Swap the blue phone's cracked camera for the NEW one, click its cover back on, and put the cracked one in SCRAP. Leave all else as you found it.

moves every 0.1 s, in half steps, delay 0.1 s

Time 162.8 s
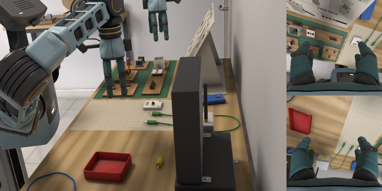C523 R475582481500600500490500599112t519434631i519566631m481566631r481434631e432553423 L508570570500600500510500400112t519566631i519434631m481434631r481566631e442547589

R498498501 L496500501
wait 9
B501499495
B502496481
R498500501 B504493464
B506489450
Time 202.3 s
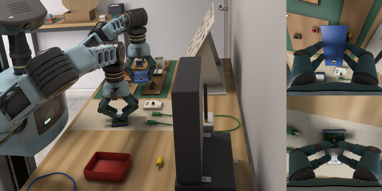C523 R471623509500600502400500499014t519485609i519515609m481515609r481485609e445557437 L489609570500600500600500501045t519530630i519468631m481468631r481530631e449580629

R497510499500500500500
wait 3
Rm500501501
hold
hold
Rt500505500i500495500m500496501r500504501
hold
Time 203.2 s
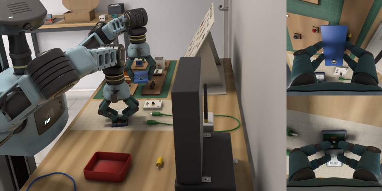C523 R471624509500600502400500499014t519485609i519515609m481515609r481485608e445557437 L489609570500600500600500501045t519530630i519468631m481468631r481530631e449580629

Rt500505500i500495500m500495501r500504501
Rt500505500i500495500m500495500r500505500
Rt500500499i500495500m500495500r500505500
Rt500499499i500500499m500495500r500505500
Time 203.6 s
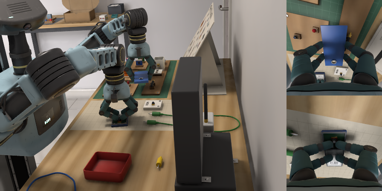C523 R471624509500600502400500499003t519491610i519510609m481509609r481491609e445557437 L489609570500600500600500501045t519530630i519468631m481468631r481530631e449580629

Rt500501499i500499499m500500499r500500499
Rt500505498i500496497m500498497r500502497
R499502498498500501500
R497502499496500499500t500503499
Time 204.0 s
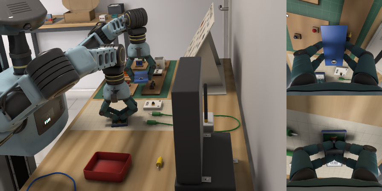C523 R471624509500600502400500499002t519491609i519509609m481507608r481493608e445557437 L489609570500600500600500501045t519530630i519468631m481468631r481530631e449580629

R497502499494500500500m500498499r500502499
R497502499491500499500t500503499i500495498m500497499r500503499
R497502499491500499500t500503498i500495497m500497498r500503498
R497502499489500499500
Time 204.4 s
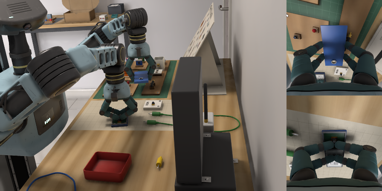C523 R471624509500600498400500499001t519492609i519509608m481506607r481493607e445556439 L489609570500600500600500501045t519530630i519468631m481468631r481530631e449580629

R497502499490500501500t500504497i500493496m500496497r500504497
R497502499492500501500
R497502499492500501500t500505496i500492494m500495497r500505497
R497502499489500499500
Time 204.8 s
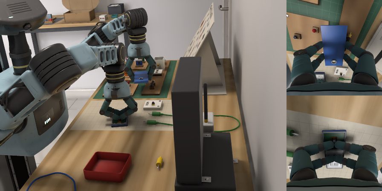C523 R471624509500600492400500499000t519492609i519508609m481506606r481494606e445556442 L489609570500600500600500501045t519530630i519468631m481468631r481530631e449580629

R497504499489500499500
R497504499489500499500t500506496i500491493m500494497r500506497
R497504499489500499500t500507495i500490492m500493496r500507496
R497506499489500499500
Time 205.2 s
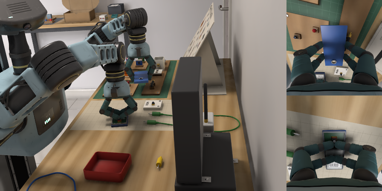C523 R471624509500599486400500499000t519492609i519508609m481505606r481494606e446555446 L489609570500600500600500501045t519530630i519468631m481468631r481530631e449580629

R497506499489500499500i500489491m500492495r500508495
R497506499490500501500
R498508501488500502500t500508494i500488490m500491495r500509495
R498508501487500500500
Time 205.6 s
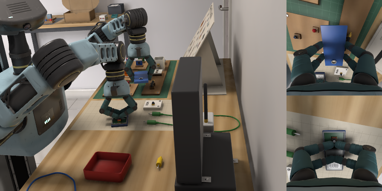C523 R471624509500598481400500499000t519492609i519508609m481505605r481495605e446555449 L489609570500600500600500501045t519530630i519468631m481468631r481530631e449580629

hold
hold
hold
R499498498504500501500i500489491m500493497r500507497
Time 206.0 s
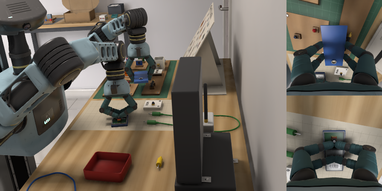C523 R471624509500597477400500499000t519492609i519508609m481505605r481495605e446554450 L489609569500600500600500501045t519530630i519468631m481468631r481530631e449580629

R499488496513500500500t500506496i500491493m500495499r500505499
R499478496521500500500t500505497i500493495m500496499r500504499
R496472495523500499500t500503498i500495496m500498499r500502499
R497478497516500499500t500502499i500497498m500500501r500500501
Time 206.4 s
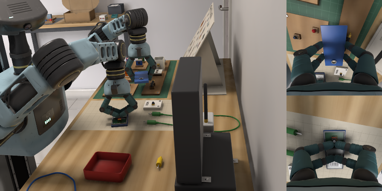C523 R471622509500599484400500499000t519492609i519508609m481505607r481494607e445554446 L489609570500600500600500501045t519530630i519468631m481468631r481530631e449580629

Ri500498498
R497496499
Rm500499499r500501499
Rt500501499
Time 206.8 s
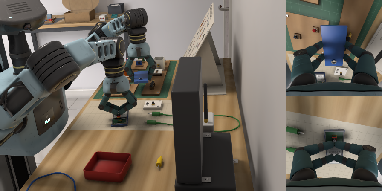C523 R471620508500600491400500499001t519492609i519509609m481507609r481493609e444554442 L489609570500600500600500501045t519530630i519468631m481468631r481530631e449580629

hold
Lt500464486m501554463
hold
hold
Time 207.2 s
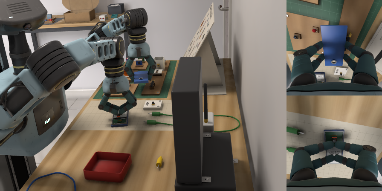C523 R471619508500600491400500499001t519492609i519509608m481506608r481493608e444554442 L489609570500600500600500501045t519530630i519468631m481469631r481530631e449580629

R499490463503500501500
R497480425
R498482394504500501500
R498492387
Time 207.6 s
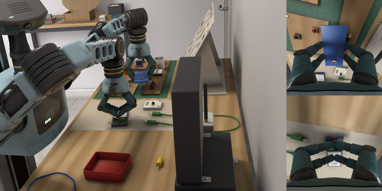C523 R471617498500600493400500499001t519492609i519509608m481506608r481493608e441554432 L489609570500600500600500501045t519530630i519469631m481469631r481530631e449580629

R498508394503500501500e459516412
R496522409
R497534432502500499500
R498540454
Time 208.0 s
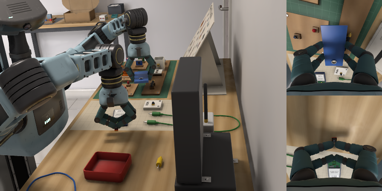C523 R471619483500600495400500499001t519492609i519509608m481506608r481493608e436557420 L489609570500600500600500501045t519530630i519469631m481469631r481530631e449580629

R498538475500500500500
R498530488
R497518497
R497508499
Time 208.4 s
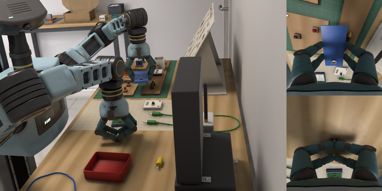C523 R471626478500600495400500499001t519492609i519509608m481506608r481493608e434560415 L489609570500600500600500501045t519530630i519469631m481469631r481530631e449580629

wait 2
Rt500501500i500499500
Rt500500501i500500501m500500501r500501500
Rt500498500i500502500m500502500r500498500
R497500499t500495500i500505500m500505500r500495500
Rt500492500i500508500m500508500r500492500
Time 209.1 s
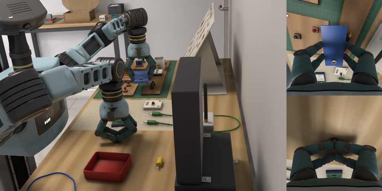C523 R471626479500600495400500499001t519492609i519509609m481507609r481493609e434560415 L489609570500600500600500501045t519530630i519469631m481469631r481530631e449580629

Rt500494500i500505500m500507500
Ri500503500
Rm500503500
R501488502
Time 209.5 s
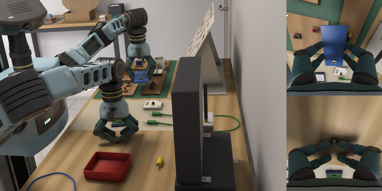C523 R471626479500600495400500499015t519484609i519516609m481515609r481485609e434560415 L489609570500600500600500501045t519530630i519469631m481469631r481530631e449580629

R502466508
R508442518
R512426532502500499500r500499500
R519422546
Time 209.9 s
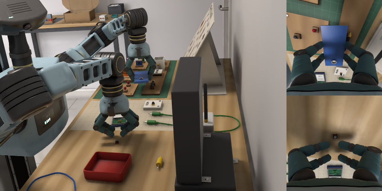C523 R472621480500600495400500499016t519484609i519516609m481516609r481485609e434559416 L489609569500600500600500501045t519530630i519469631m481469631r481530631e449580629

R528426560504500501500
R537444576506500500500e530478574
R545466595508500499500
R551484608
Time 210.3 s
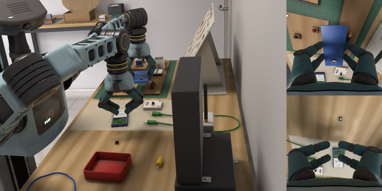C523 R477608490499600497400499499016t519484609i519516609m481516609r481484609e438555426 L489609570500600500600500501045t519530630i519469631m481469631r481530631e449580629

R553494615508500499500
R556500617508500498500
R556502617510500497500
R552510611510500497500
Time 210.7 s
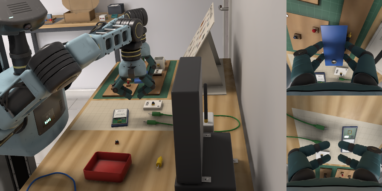C523 R486606510499600501400499499016t519484609i519516609m481516609r481484609e446555445 L489609570500600500600500501045t519530630i519469631m481469631r481530631e449580629

R547520601
R540534586508500498500
R536546573
R525544553505500496500
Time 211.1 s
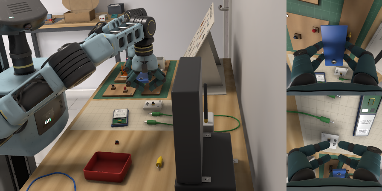C523 R495609529499600504400499499016t519484609i519516609m481516609r481484609e450562465 L489609570500600500600500501045t519530630i519469631m481469631r481530631e449580629

R514528529503500497500
hold
hold
R497500499
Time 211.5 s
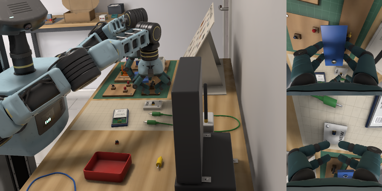C523 R499615536499600507400499499016t519484609i519516609m481516609r481484609e451567472 L489609570500600500600500501045t519530630i519469631m481469631r481530631e449580629

hold
hold
hold
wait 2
R499516492502512499500
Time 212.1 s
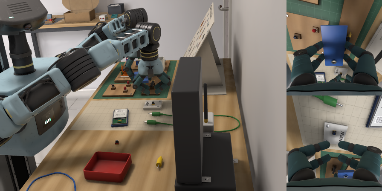C523 R499615536500600507400500499016t519484609i519516609m481516609r481484609e451567472 L489609570500600500600500501045t519530630i519469631m481469631r481530631e449580629

R501532485502522499500
R501538483502524499500
R500532487500518500500
R498526492
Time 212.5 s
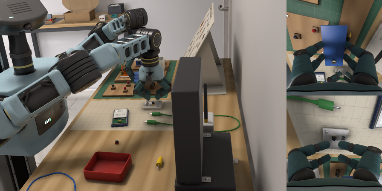C523 R499621534501600507401500511016t519484609i519516609m481516609r481484609e453568468 L489609569500600500600500501045t519530630i519469631m481469631r481530631e449580629

R499520496
hold
R497506499
hold
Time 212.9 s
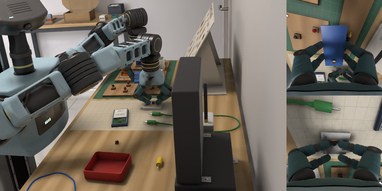C523 R499623534501600507401500513016t519484609i519516609m481516609r481484609e453568468 L489609570500600500600500501045t519530630i519469631m481469631r481530631e449580629

R497500499
hold
Rt500500501
Ri500501501
hold
Rt500499501
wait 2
Rt500505500i500495500m500495500r500505500
hold
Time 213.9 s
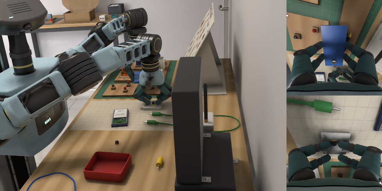C523 R499623534501600507401500512015t519484609i519516609m481516609r481484609e453568468 L489609570500600500600500501045t519530630i519469631m481469631r481530631e449580629

Rt500505500i500495500m500495500
Rt500505500i500495500m500495500r500505500
Rt500499500i500501500m500495500r500505500
Rt500499500i500501500m500495500
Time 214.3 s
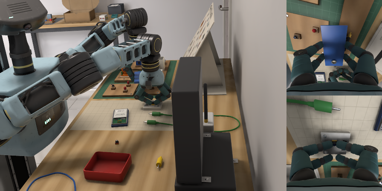C523 R499623534501600507401500512005t519490609i519511609m481510609r481490609e453568468 L489609570500600500600500501045t519530630i519469631m481469631r481530631e449580629

Rm500495500r500505500
Rt500501499i500498499m500500499r500500499
Rt500503499i500496498m500499498r500502498
hold
R497494497
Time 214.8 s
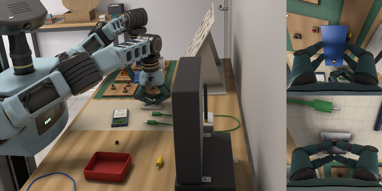C523 R499624534501600507401500512005t519490608i519511608m481507608r481493608e453568468 L489609570500600500600500501045t519530630i519469631m481469631r481530631e449580629

R494484494
R486470488
R474454477500496500500
R459446465500494500500
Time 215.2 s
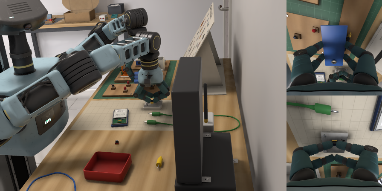C523 R498619532501600507401500512005t519490609i519511608m481507608r481493608e452566465 L489609570500600500600500501045t519530630i519469631m481469631r481530631e449580629

R447446452500492500500
R435456441500492500500
R423472430500490500500
R418490426500488500500
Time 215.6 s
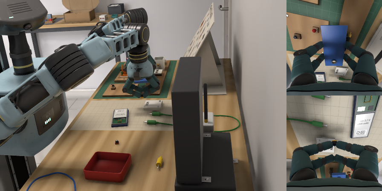C523 R487611522502600508400501507005t519490609i519511608m481507608r481493608e449558451 L489609570500600500600500501045t519530630i519469631m481469631r481530631e449580629

R420506427499488503500
R427520435499490503500
R436532443499492503500
R451530457499494503500
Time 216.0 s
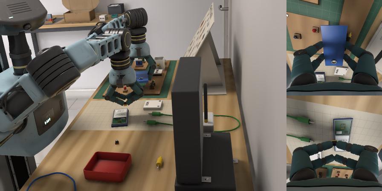C523 R474614511501600508400501500005t519490609i519511608m481507608r481493608e444556436 L489609570500600500600500501045t519530630i519469631m481469631r481530631e449580629

R471520474
hold
Li501554464m501554463r501447466
hold
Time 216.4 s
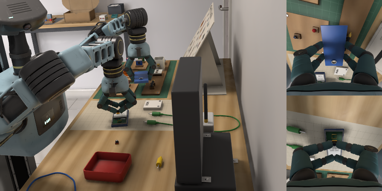C523 R471617508500600507400500499005t519490609i519511608m481507608r481493608e443557432 L489609570500600500600500501045t519530630i519469631m481469631r481530631e449580629

hold
hold
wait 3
R497512499
R497524499
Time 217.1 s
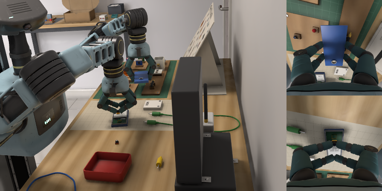C523 R471617508500600507400500499005t519490609i519511608m481507608r481493608e443557432 L489609570500600500600500501045t519530630i519469631m481469631r481530631e449580629

R499530498
R500528500
R498522501
R497516499
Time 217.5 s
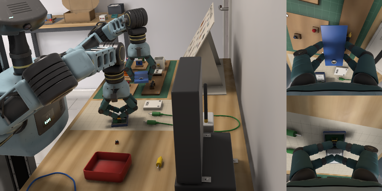C523 R471622508500600507400500499005t519490609i519511608m481507608r481493608e444558432 L489609570500600500600500501045t519530630i519469631m481469631r481530631e449580629

hold
R497504499
hold
hold
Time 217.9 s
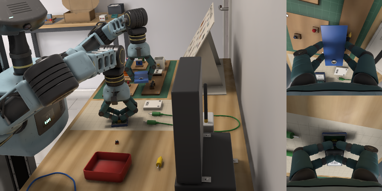C523 R471624508500600507400500499005t519490609i519511608m481507608r481493608e445559433 L489609570500600500600500501045t519530630i519469631m481469631r481530631e449580629

hold
Ri500498499
Rt500501500i500499500r500501500
Rt500499500i500501500m500501500r500499500
Rt500497500i500503500m500504500r500496500
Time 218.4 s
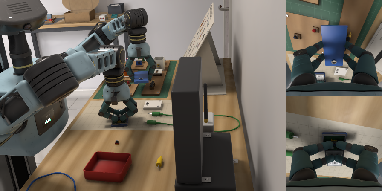C523 R471624508500600507400500499005t519490609i519511609m481507608r481493608e445559433 L489609570500600500600500501045t519530630i519469631m481469631r481530631e449580629

Rt500496500i500504500m500504500r500496500
hold
Ri500500499m500504501r500496501
Ri500499500
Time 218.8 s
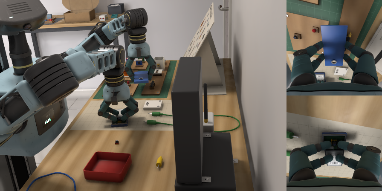C523 R471624508500600507400500499013t519486609i519515609m481511608r481489608e445559433 L489609570500600500600500501045t519530630i519469631m481469631r481530631e449580629

R497496499
R498484494502500499500
R498466492m500501500r500499500
R498450486504500501500
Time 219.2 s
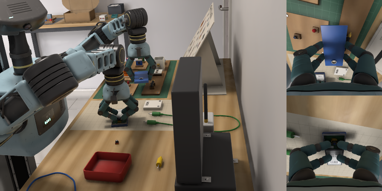C523 R471621507500600508400500499012t519486609i519514609m481513609r481487609e444558432 L489609570500600500600500501045t519530630i519469631m481469631r481530631e449580629

R496444480506500500500
R497458484
hold
hold
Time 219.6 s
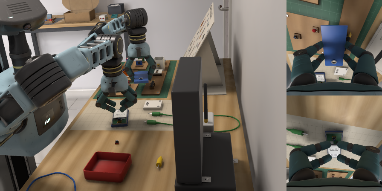C523 R471614505500599511400500499012t519486609i519514609m481514609r481486609e441557428 L489609569500600500600500501045t519530630i519469631m481469631r481530631e449580629

hold
hold
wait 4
Rt500505500i500495500m500495500r500505500
hold
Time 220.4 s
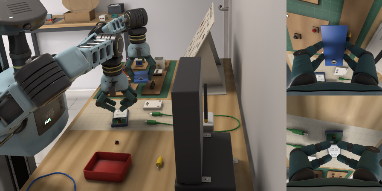C523 R471614505500599510400500499012t519486609i519514609m481514609r481486609e441557428 L489609570500600500600500501045t519530630i519469631m481469631r481530631e449580629

Rt500505500i500495500m500495500r500505500
Rt500505500i500495500m500495500r500505500
Rt500505500i500495500m500495500r500505500
Rt500501499i500498499m500498499r500502499
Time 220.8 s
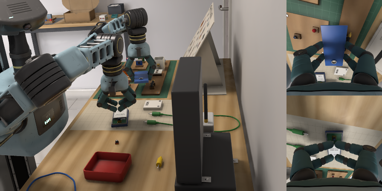C523 R471614505500599510400500499000t519493609i519508609m481507609r481492609e441557428 L489609570500600500600500501045t519530630i519469631m481469631r481530631e449580629

R499508503t500505496i500492494m500492494r500508494
R497528511t500503498i500495497m500496497r500504497
R498540513t500502499i500498499m500498499r500502499
R497542511i500498499
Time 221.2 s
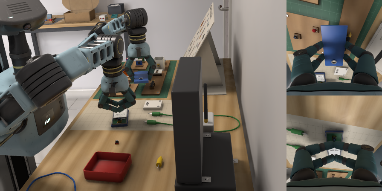C523 R471615506500599510400500499000t519494608i519506608m481506608r481494608e442558429 L489609570500600500600500501045t519530630i519469631m481469631r481530631e449580629

R498534507t500501499i500498499
R497528503
R498524501i500498498
R497528499t500505497i500492495m500492494r500508494
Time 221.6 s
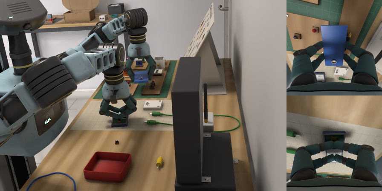C523 R471622507500599510400500499000t519494608i519506608m481506609r481494609e444560431 L489609570500600500600500501045t519530630i519469631m481469631r481530631e449580629

R498528501t500509493i500486489m500486487r500514487
Rt500511493i500484488m500484484r500517484
R497510499t500510496i500485491m500484485
R497486497
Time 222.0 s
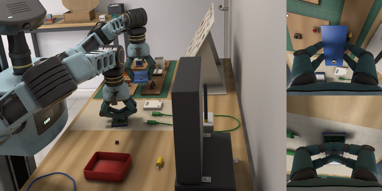C523 R471623508500600509400501499000t519496603i519505603m481505607r481495608e445560431 L489609570500600500600500501045t519530630i519469631m481469631r481530631e449580629

R497462490 Li501554464m501554463r501447466
R496442482t500510494i500485489 Li501554464m501554463r501447466
R496444480t500510492i500484486 Li501554464m501554463r501447466
R496466489t500510491 Li501554464m501554463r501447466
